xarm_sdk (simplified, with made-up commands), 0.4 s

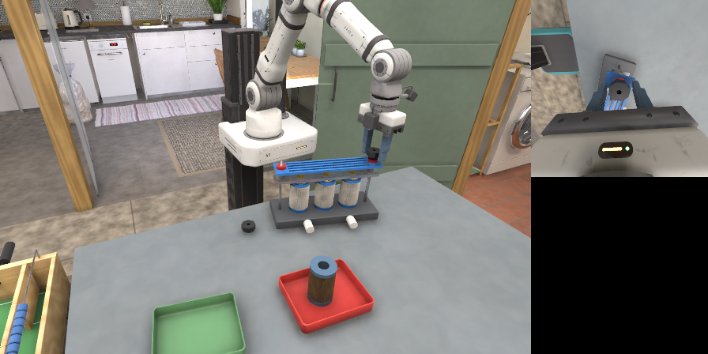R 614 45 188, 0 0 -100, 100 6 0, 46. Camera 1187 -577 583, -76 40 -51, 46 89 0
arm.set_servo_cartesian([614.0, 45.4, 187.8, -180.0, 0.3, 93.2])
arm.set_gripper_position(357)

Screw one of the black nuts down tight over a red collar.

arm.set_servo_cartesian([613.9, 45.0, 187.6, -179.9, 0.2, 122.4])
arm.set_gripper_position(48)
